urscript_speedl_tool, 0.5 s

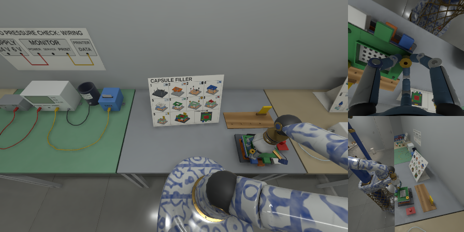R 386 647 239, 0 100 1, -100 0 9, 22, tips 0 -19 147, 16 9 146, -16 10 146. Base. Head 0 55. Camera 752, 0 82 57, 100 0 0

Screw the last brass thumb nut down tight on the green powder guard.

speedl(in_tool([0.001, 0.000, -0.001, 0.00, 0.00, 2.02]), a=5)
rq_move(242)
set_thumb([0.000, 0.000, 0.000])
set_index([0.000, 0.000, 0.000])
set_middle([0.002, -0.002, 0.000])
set_base([0.000, 0.000, 0.000])
set_head([0.00, 0.00])
